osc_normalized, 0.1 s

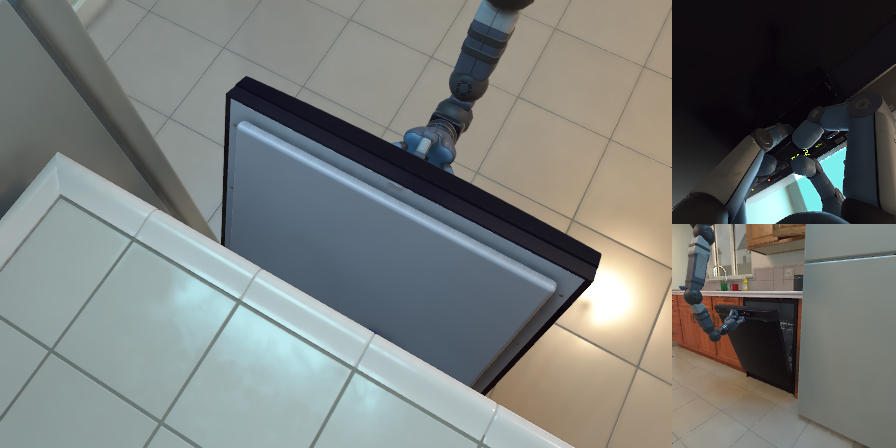R 213 89 744, 82 34 46, -42 -17 89, 1, tips 0 6 144, 24 -1 109, 0 23 108, -23 -1 109. Base. Camera 518 324 1562, -21 -28 -94, -79 61 -1

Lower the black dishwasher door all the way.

[-0.020, -0.007, -0.040, -0.002, 0.010, 0.000, 0.99, 0.000, 0.000, 0.000, 0.000, 0.000, 0.000, 0.000, 0.000, 0.000, 0.000, 0.000, 0.000, 0.000, 0.000, 0.000]
